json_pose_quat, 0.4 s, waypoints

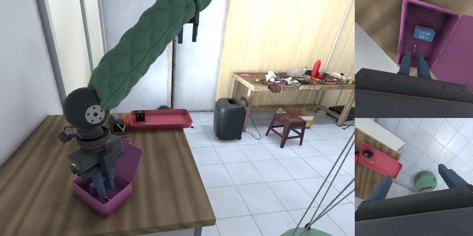R 903 71 335, 0 0 -100, 0 -100 0, 110. L 692 727 50, -9 0 -100, 4 -100 0, 16. Camera 350 925 434, 51 -73 -45, -81 -59 4
{"right": {"position": [0.903, 0.071, 0.335], "rotation": [0.001, 1.000, 0.000, -0.001], "gripper": 0.110}, "left": {"position": [0.692, 0.727, 0.050], "rotation": [0.001, 0.999, 0.021, -0.045], "gripper": 0.016}}

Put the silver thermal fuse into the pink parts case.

{"right": {"position": [0.902, 0.071, 0.336]}, "left": {"position": [0.691, 0.738, 0.133], "gripper": 0.050}}
